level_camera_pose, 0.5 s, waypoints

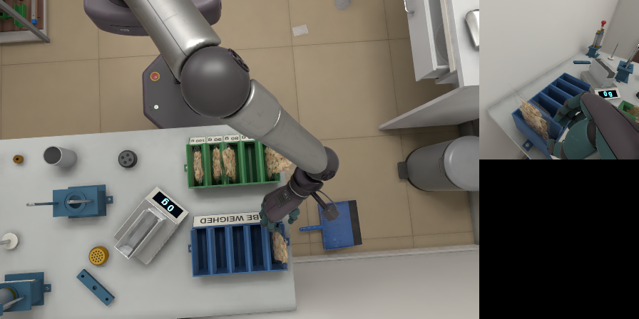R 116 880 -83, 18 87 -46, -93 -1 -37, 30, tips 15 24 124, 21 69 126, 4 69 125, -13 70 122, -27 71 110. Base. Camera 1037, 0 99 10, 100 0 0
R529720229518587454407499463030t500500500i500500500m500500500r500500500l500500500 B500500500

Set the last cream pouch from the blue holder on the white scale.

R524721214518587454407500463030r500499500
